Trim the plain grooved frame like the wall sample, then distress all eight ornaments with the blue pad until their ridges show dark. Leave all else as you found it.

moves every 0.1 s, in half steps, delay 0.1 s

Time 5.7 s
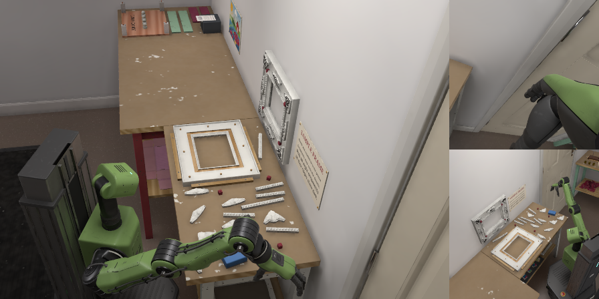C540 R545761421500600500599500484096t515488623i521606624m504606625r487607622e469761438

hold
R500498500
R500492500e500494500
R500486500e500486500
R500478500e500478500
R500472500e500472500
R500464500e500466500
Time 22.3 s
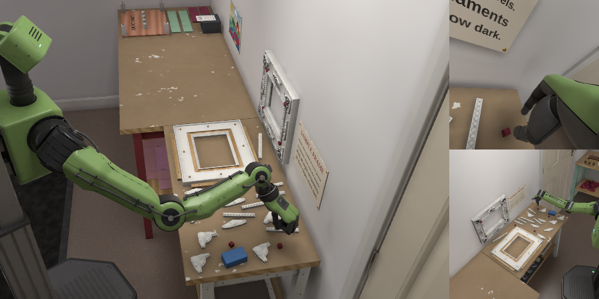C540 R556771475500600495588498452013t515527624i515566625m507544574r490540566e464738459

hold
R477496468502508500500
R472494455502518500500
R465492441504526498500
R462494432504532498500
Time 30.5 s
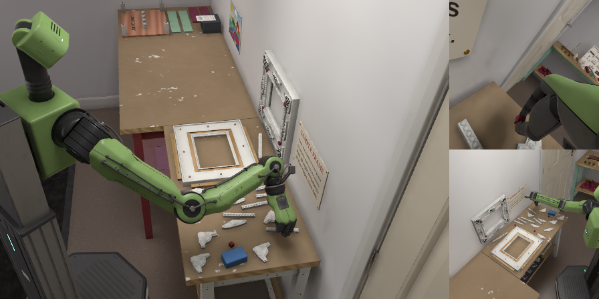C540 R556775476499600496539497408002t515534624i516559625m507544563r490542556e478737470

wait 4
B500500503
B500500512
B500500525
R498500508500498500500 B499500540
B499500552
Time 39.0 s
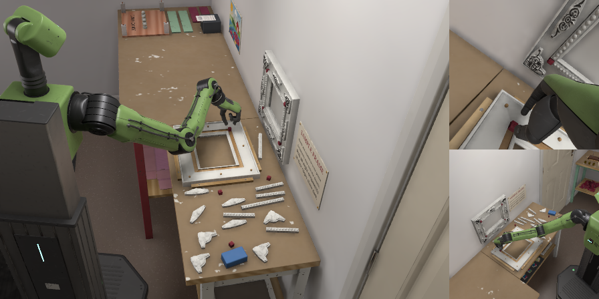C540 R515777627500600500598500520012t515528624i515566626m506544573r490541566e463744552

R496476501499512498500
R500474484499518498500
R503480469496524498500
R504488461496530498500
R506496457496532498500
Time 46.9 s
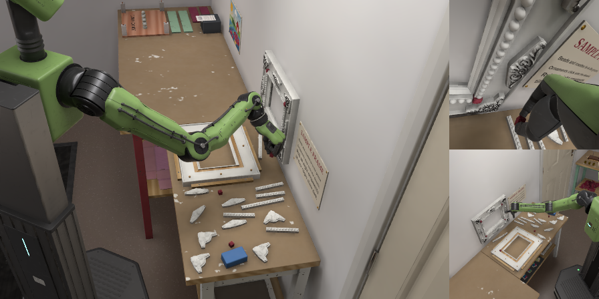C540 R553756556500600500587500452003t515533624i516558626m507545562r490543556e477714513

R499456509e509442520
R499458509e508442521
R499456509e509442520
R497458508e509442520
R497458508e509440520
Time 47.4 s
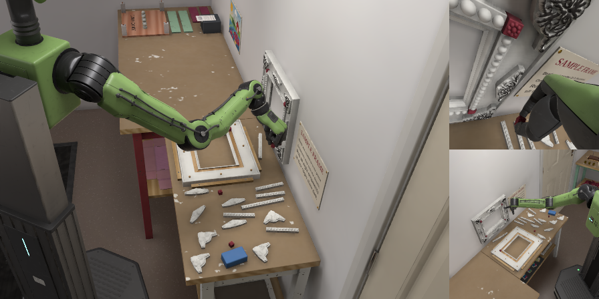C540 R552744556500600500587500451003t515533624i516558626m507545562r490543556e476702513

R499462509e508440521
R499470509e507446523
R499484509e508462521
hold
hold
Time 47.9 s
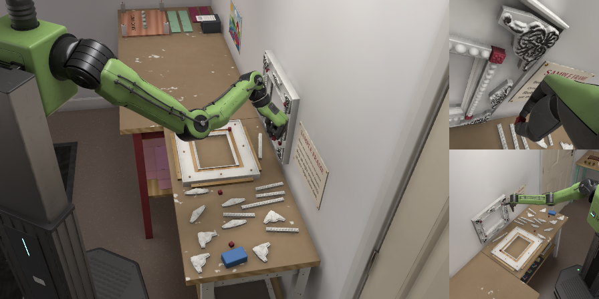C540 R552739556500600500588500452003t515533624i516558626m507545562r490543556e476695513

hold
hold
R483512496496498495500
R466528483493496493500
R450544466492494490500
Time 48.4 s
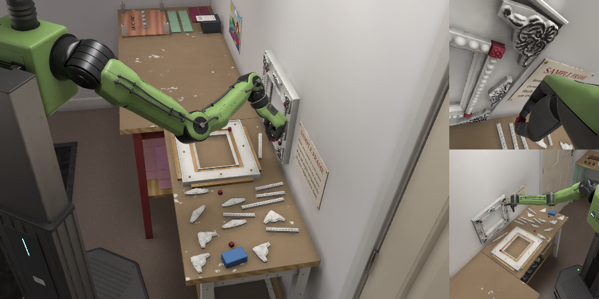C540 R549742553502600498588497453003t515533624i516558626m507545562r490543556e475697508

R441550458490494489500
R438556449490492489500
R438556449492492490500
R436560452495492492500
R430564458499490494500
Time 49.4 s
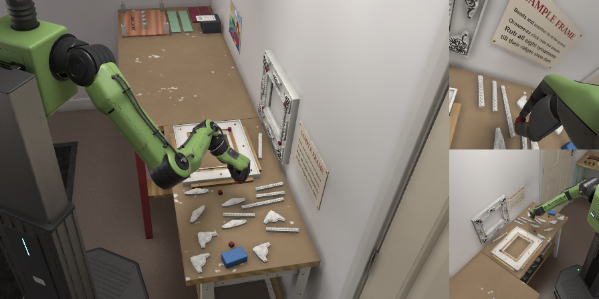C540 R519767522509600497595490469003t515533624i516558626m507545562r490543556e462698466

R450566485505496508500
R468548498502498504500
R477530507
hold
hold
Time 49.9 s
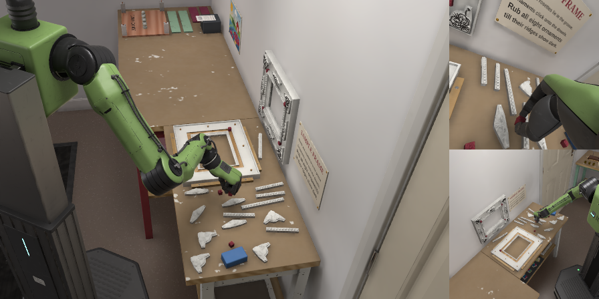C540 R514774519505600499596495471003t515533624i516558626m507545562r490543556e459699463

B500500501
B497500508
B492500522
R484516514 B487500539
B482499554
B478499565
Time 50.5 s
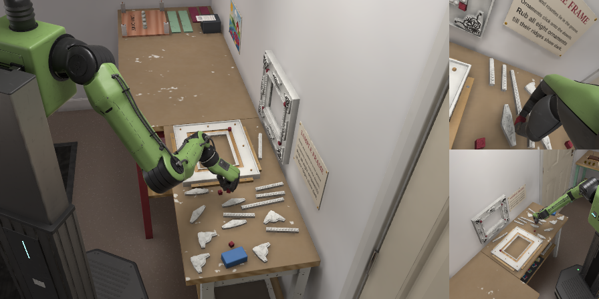C540 R511774527505600499598495478003t515533624i516558626m507545562r490543556e460699468

B475498571
R482516508 B474498575
B474498575
B476498571
R482518507 B478499563
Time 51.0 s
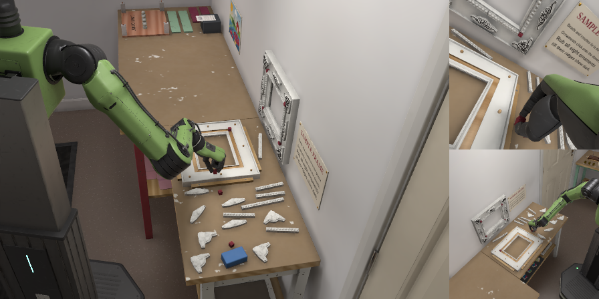C540 R495774553505600500600495507003t515533624i516558626m507545562r490543556e463699482

B482499551
B487499537
R482518502 B493500522
R482518501
R482518501
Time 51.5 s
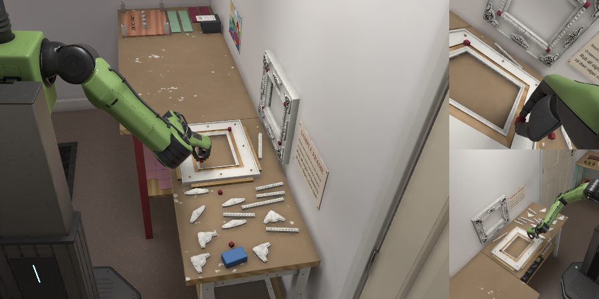C540 R486774563505600501598495518003t515533624i516558626m507545562r490543556e463699488

hold
hold
R463544489501502506500
R451566480502502511500
R455558482502502508500
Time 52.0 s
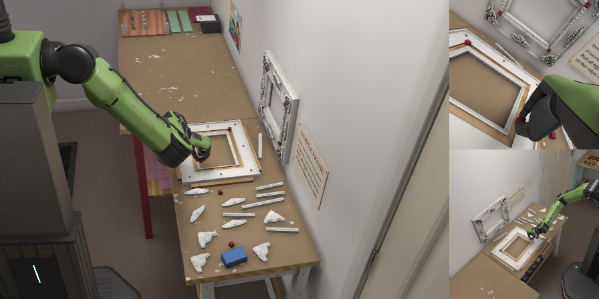C540 R484777561502600501598498517003t515533624i516558626m507545562r490543556e460701486

hold
R478520501
hold
R479520500
R480526502499500498500
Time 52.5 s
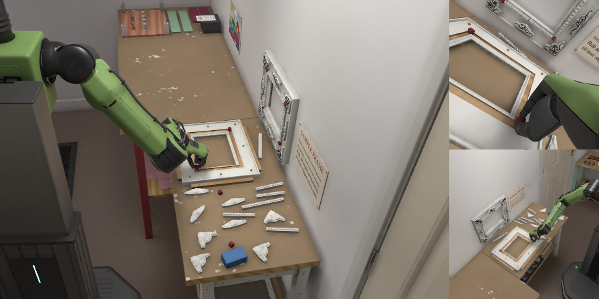C540 R482781560499600502599501517003t515533624i516558626m507545562r490543556e459702485

R480532502
R480532505500500500500
R480530502
R479526500
R477522500
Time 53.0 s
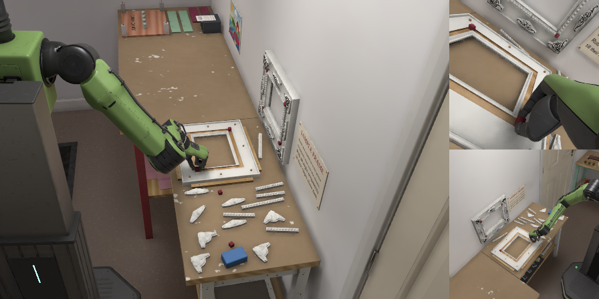C540 R482784560497600501599503517003t515533624i516558625m507545562r490543556e458704486

R475520501500500500500
hold
R477518500
R479518496
hold
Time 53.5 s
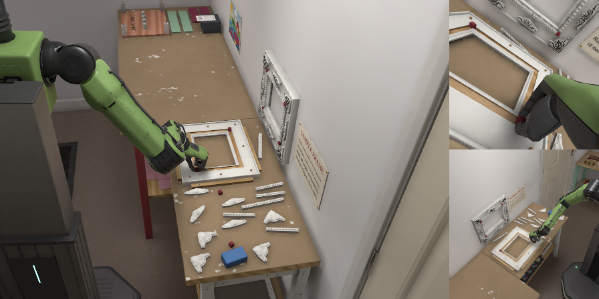C540 R482785560497600501598503517003t515533624i516558626m507545562r490543556e458704486

R481518495
hold
R479520500
hold
hold
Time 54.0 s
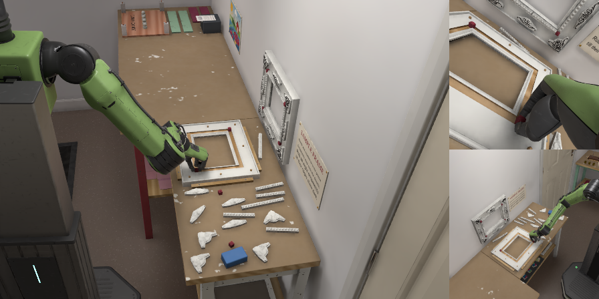C540 R482785559497600501598503517003t515534624i516558626m507545562r490543556e458704486

hold
Rt501504499i501495499
R479518500t501500500i500499500
Rt500498500i500501500
Rt500496500i500502499
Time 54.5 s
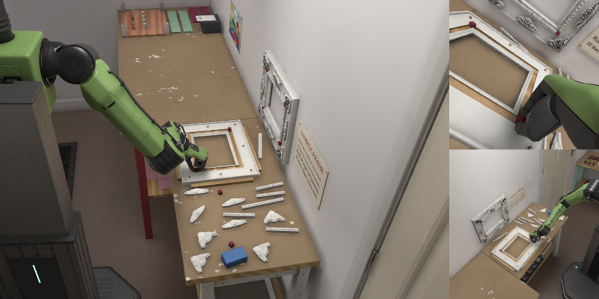C540 R482785559496600501598503517004t515534624i516560626m507545562r490543556e457704486

Rt500495500i500503499
R479516500
R479510500501500497500t500495501
R479502500500500496500
R479488500501500495500t500500501i499502500m500499504r500498504
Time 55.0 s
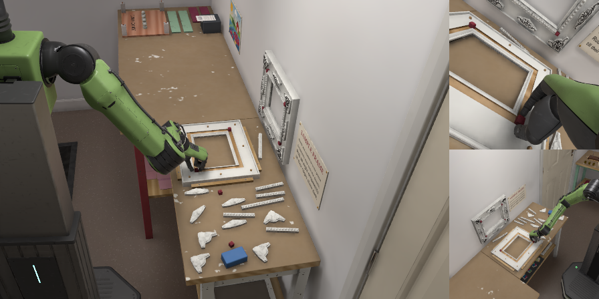C540 R482783559497600501598503517011t515528624i516563625m507545562r490543556e458703485

R479482500502500492500t500501500r500499505
R478492501m500499508r500499505
R478508501m499500505r500499506
Ri500499500
Rm500500502r500499504
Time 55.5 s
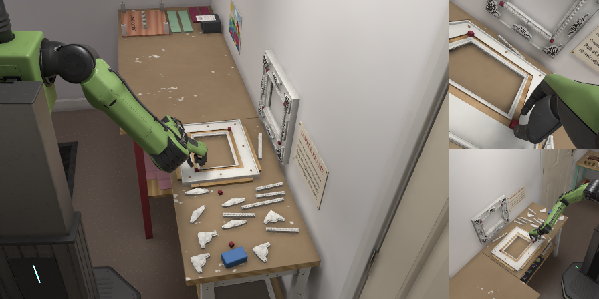C540 R482778559500600502599500517010t515529624i515565625m506544570r490541564e461701485

R479516500t500495500i500504500m500500502
R479506500t500487500i500513500m500500502
R480496498501502495500t500479500i500521500m500500502
R484484484502504492500t500474500i500525500m500500502
R487480466501506490500t500473500i500526499m500500502
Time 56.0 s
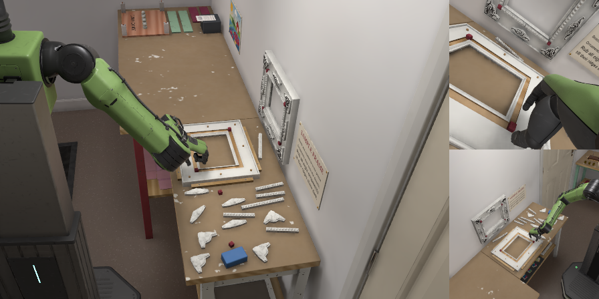C540 R482773557503600503599497515045t515506625i515589626m506544573r490541566e463698484

R495488440501508490500t500477499i500521498
R506504420501510490500m500500501
R516520412499512491500
R516530416499512494500
R509544437499510498500
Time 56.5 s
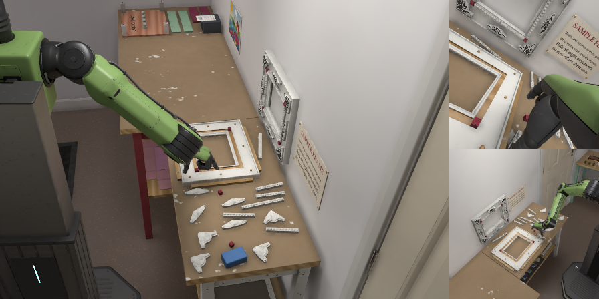C540 R489772538509600502599491506072t515488623i515606624m506544574r490541566e471684477

R499552459499508503500
R491544480
hold
hold
R484516496
B499500502
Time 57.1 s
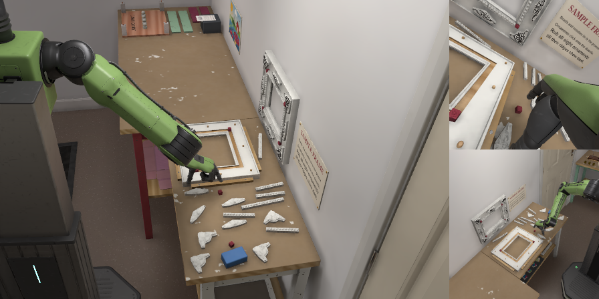C540 R491777535507600501600493503072t515488623i515606624m506544574r490541566e470685474

B490500511
B475499528
R483514494 B461498544
B457498550
B463499541
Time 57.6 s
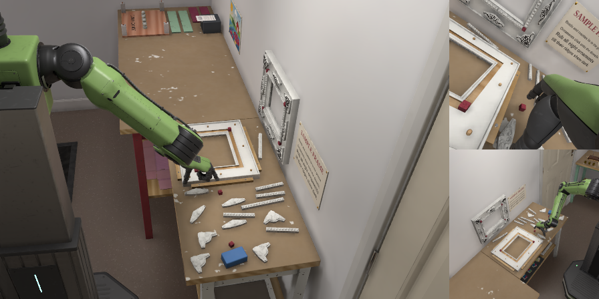C540 R486777535507600502599493514072t515488623i515606624m506544574r490541566e471685472

B479499524
hold
R490520506
hold
hold
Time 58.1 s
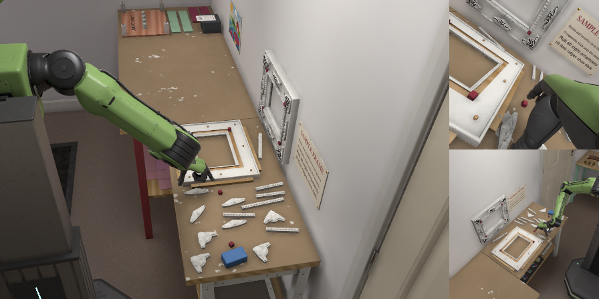C540 R483777535507600502598493518072t515488623i515606624m506544574r490541566e471686472

hold
hold
hold
hold
hold
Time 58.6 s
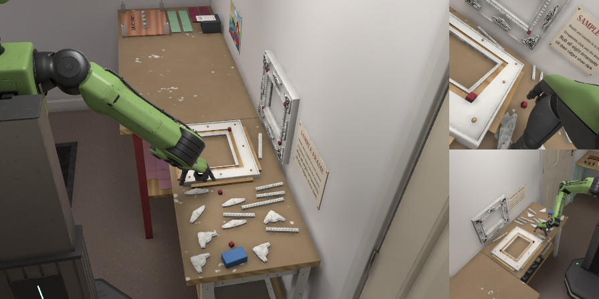C540 R484776534507600502598493518072t515488623i515606624m506544574r490541566e472685472

hold
R485546491500500504500
R477568486499500509500
R477560486
R481532490501500502500
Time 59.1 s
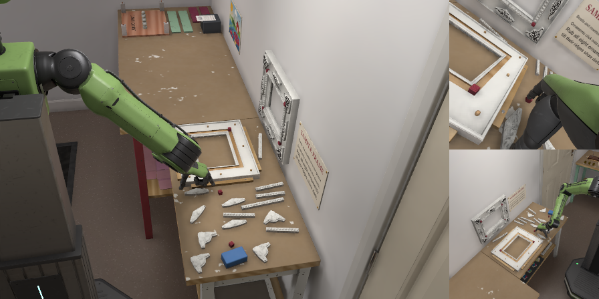C540 R483784534502600501598498517072t515488623i515606624m506544574r490541566e468690470

hold
hold
R483524494499500498500
R482530492497500499500
R482532492
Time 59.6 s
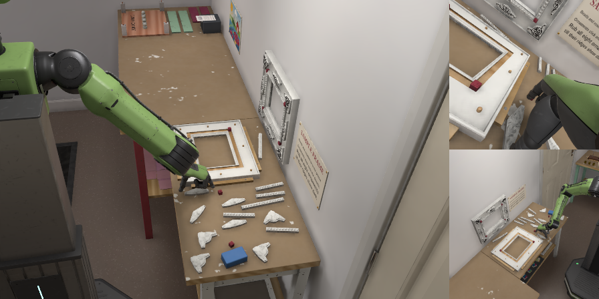C540 R483786534501600500598499517072t515488623i515606624m506544574r490541566e467692470

R483530494500500500500
R484528493
R484526493500500500500t500504501i500496501
R483522494
R481520495t500506501i500496501
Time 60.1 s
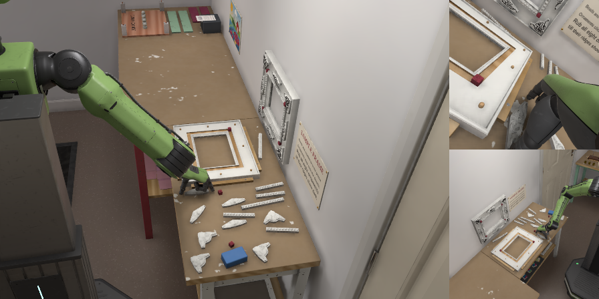C540 R483789534500600499599500517067t515491624i515602625m506544574r490541566e466694470

Rt500507501i500492501
Rt500506500
Rt500505500i500494500
Rt500505501i500497501
Rt500509502i500493502m500500498r500500498
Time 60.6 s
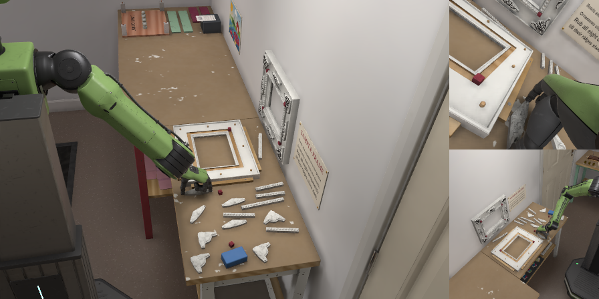C540 R483789534500600499599501517060t515495624i515598625m506544574r490541566e465694470

Rt500513502i501488502m500500497r500500497
hold
Ri500487502m500500497r500500497
Rm500500497r500500497
Rm500500497
Rm500500497r500501497
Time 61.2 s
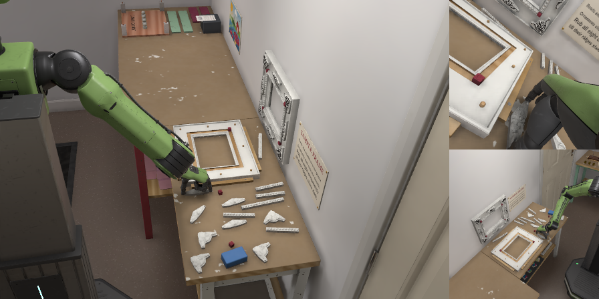C540 R483789534500600499598501517059t515496625i515597626m506544569r490541561e465694470

hold
R484506493m500500497r500501497e487508505
R484490493e487492505
R483474494m500500497r500501498e487476505
R483462494e491468504
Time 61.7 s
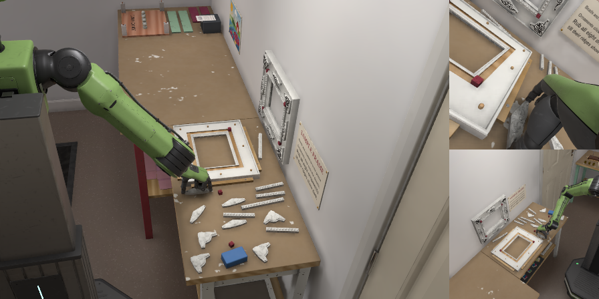C540 R484785534500600499598500517059t515496625i515597626m506544565r490542557e466689470

R483456494e493462505
R483462494m500501498r500501499e491466504
R482468492e486470503
R482478492e483478505
R482492492e481490506
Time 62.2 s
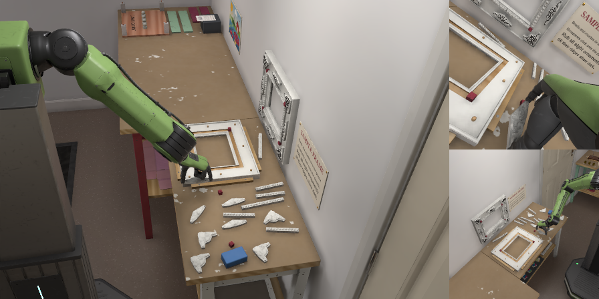C540 R483771534500600499598500517060t515496625i515597626m506545562r490543556e466676470

R483508494
hold
hold
hold
hold
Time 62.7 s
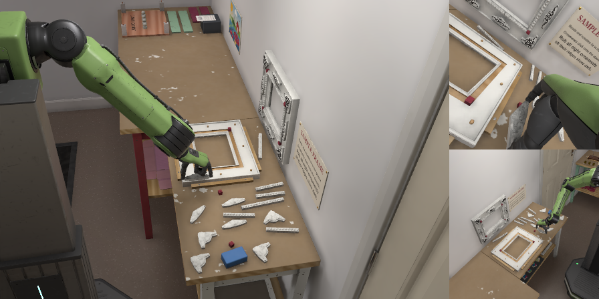C540 R484770534500600499599500517060t515496625i515597626m506545562r490543556e465675470

B503500498
B511500490
B524500479
R482518494 B538499470
R482518499 B551499464
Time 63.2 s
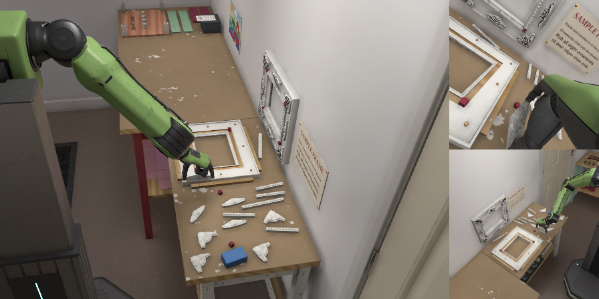C540 R486769532500600500599500512060t515496625i515597626m506545562r490543556e464675472

B559499456
B563498450
B565498446
R480516491 B563498447
B557498452
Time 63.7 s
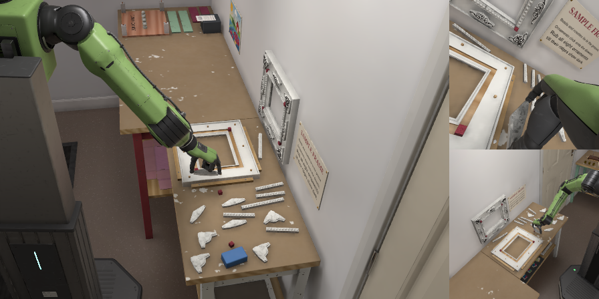C540 R494769542500600499600500492060t515496625i515597626m506545562r490543556e461675485

B548499457
B537500468
B524500479
B510500489
R479516498
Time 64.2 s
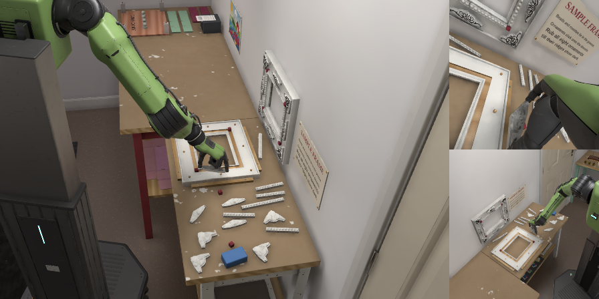C540 R498770546499600499598500482060t515496625i515597626m506545562r490543556e460675492

hold
Rt499513502i501488502
hold
R480516502
hold
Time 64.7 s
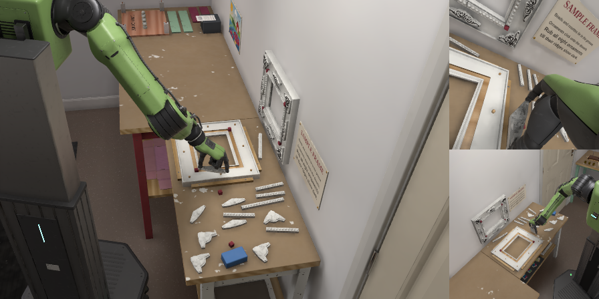C540 R499770545499600499598500482060t514496625i515597626m506545562r490543556e459675492

hold
hold
hold
hold
R471516513500508497500t501512501
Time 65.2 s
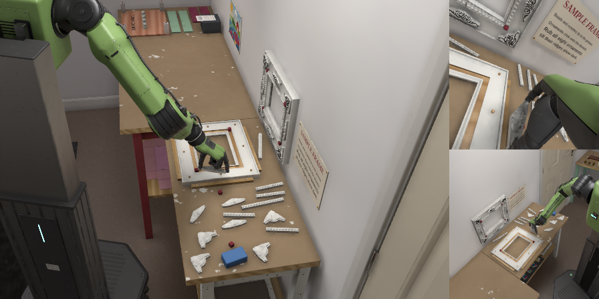C540 R499770545499600499598500482060t514497625i515597626m506545562r490543556e459675491

R466516525502518496500
R460516542502528496500
R458516549502532496500
R455514557501534499500
R455514557501536499500
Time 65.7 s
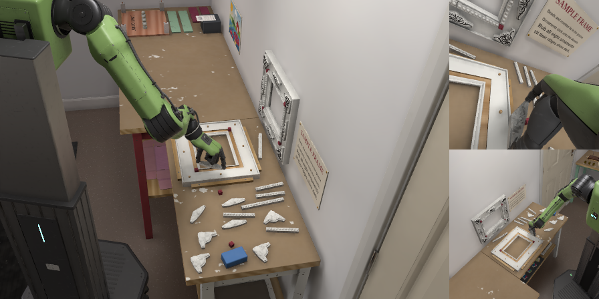C540 R495769553501600501593500462060t515496625i515597626m506545562r490543556e454685499

R454514559501536499500
R454516556501536499500
R452516557501536499500t502512501i500488501
R449518557503536500500
R448518559503534500500
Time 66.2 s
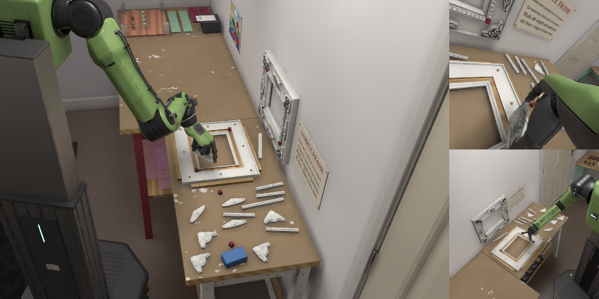C540 R488768565501600502576501435060t515496624i515597626m506545562r490543556e447695514

R447518557501534499500
R445516558501536499500
R442518558501536499500
R441520560501534499500t499513502
R439520558500534497500
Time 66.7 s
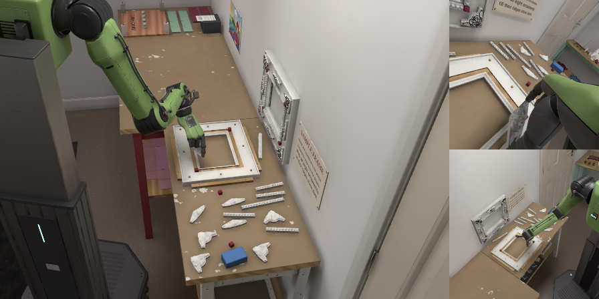C540 R479769575501600505551504414060t516496624i515597625m506545562r490543556e440700529

R438520560500536497500
R436520561500534497500
R442520556500528497500
R451520547499522496500
R464518535499512496500
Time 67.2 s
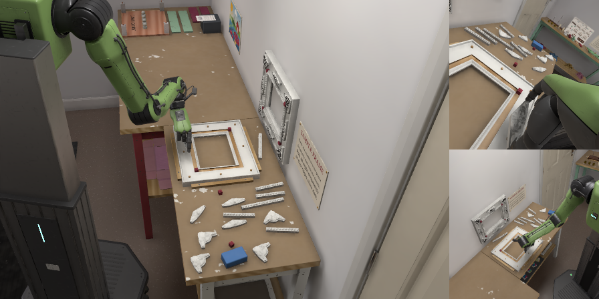C540 R469771585503600505524504403060t515496625i515597625m506545562r490543556e434702542

R475514526500504497500
hold
hold
R481534520494500503500
R479554522491502505500
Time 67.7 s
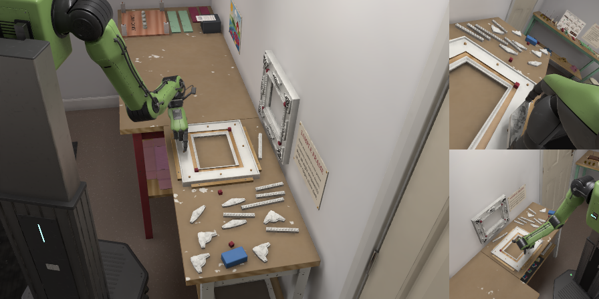C540 R468772587504600505520504402060t515496625i515597625m506545562r490543556e433702545

R479558522491502508500
R484548521494500505500
R486532518497500503500
hold
hold
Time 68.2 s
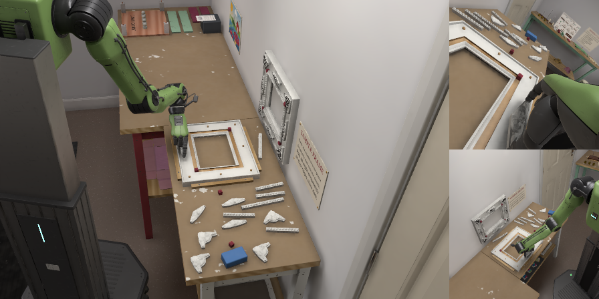C540 R466781587498600499519500402060t515496625i515597625m506545562r490543556e432700553

hold
R489512515
R491514514500498497500
R491516514
R491516514
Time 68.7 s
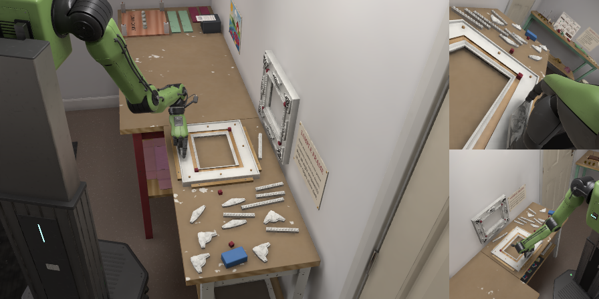C540 R466782587498600500519500402060t515496625i515597625m506545562r490543556e432700552

R491516517
hold
R488514516499498499500
R488516514
R489514515
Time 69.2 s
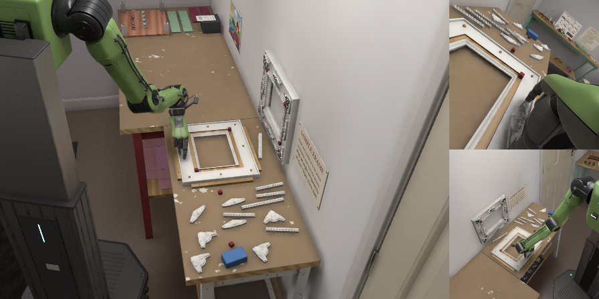C540 R467783587498600500519501402060t515496625i515597625m506545562r490543556e432700553

hold
hold
Rt500506501i500494501
R489510515t501500500i500500501
Rt500499500i500502500
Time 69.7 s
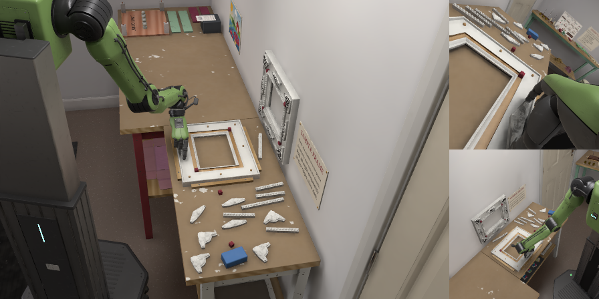C540 R467784587498600500519500402061t515495624i515597625m506545562r490543556e432700553

R489508515t500498500i500503500
Rt500497500i500503499
R489506518t500495499i500507498m500499503r500499502
R489500518t500495499m500498507r500499505
R489492518t500497499m500498508r500499506
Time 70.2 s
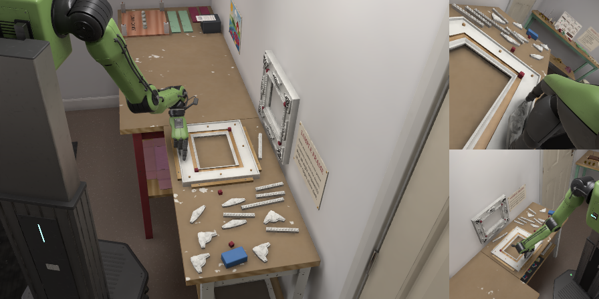C540 R466782587498600500519500402070t515488623i515604624m506543567r490542559e432700552

R489486518499500496500m500499507r500499505
R486486518499500496500m500501505r500499505
R485494516m500501504r500498504
Rr500499503
R488510516r500499502
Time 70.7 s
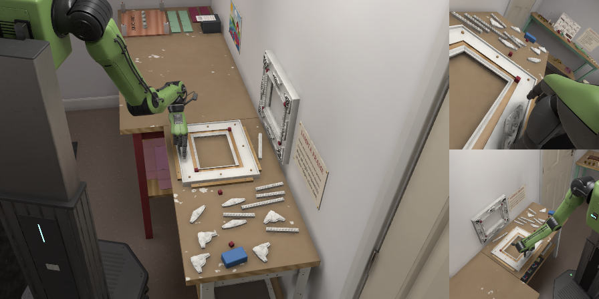C540 R466778587499600500519500402072t515488623i515605624m506544574r490540565e433701550

hold
hold
Rt516509502i502507497m500500505r500500501
Rt547539497i505520490m498511532r500499515
Rt560569480i508528483m497553551r497525547
Rt540590460i510532476m498598530r493576548
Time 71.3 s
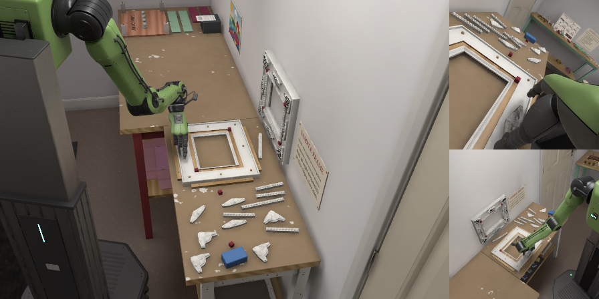C540 R467778587499600500519500402048t571533615i521625614m504569619r489546599e433701550

Rt498584453i508524479m500599496r493599520
Rt478554468i504514487r495584485
Rt484521488i501504496m501514491r499532485
Rt494502500i497491508m500493506r500507494
Rt497486510i491460526m499455521r501477514
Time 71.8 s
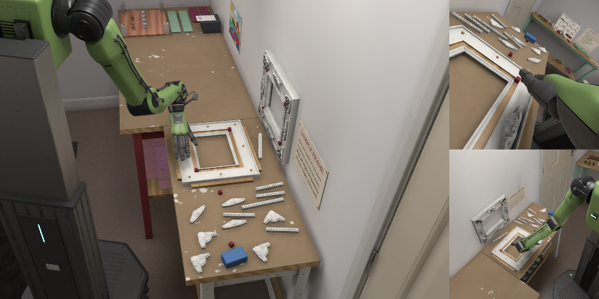C540 R467778587499600500519500402028t561600577i526640602m504646609r483638604e433701550

Rt487473513i490429527m500413501r504428510
Rt476460508i494421515m502407464r507405476
Rt468457495i499446503m502439453r506427450
Rr504470452
Rt485483494
